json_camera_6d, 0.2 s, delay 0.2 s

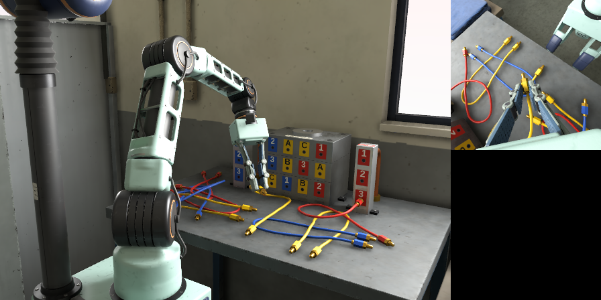R 93 92 1188, 17 95 -26, -94 8 -34, 17. Base. Camera 474, 0 -97 -23
{"arm": {"position": [0.093, 0.092, 1.188], "rotation": [0.307, -0.301, -0.903, -0.936, 0.077, -0.344], "gripper": 0.017}, "base": [0.000, 0.000, 0.000]}

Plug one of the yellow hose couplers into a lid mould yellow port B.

{"arm": {"position": [0.113, 0.087, 1.207], "rotation": [0.540, -0.332, -0.774, -0.784, 0.138, -0.606], "gripper": 0.000}, "base": [0.000, 0.000, 0.000]}
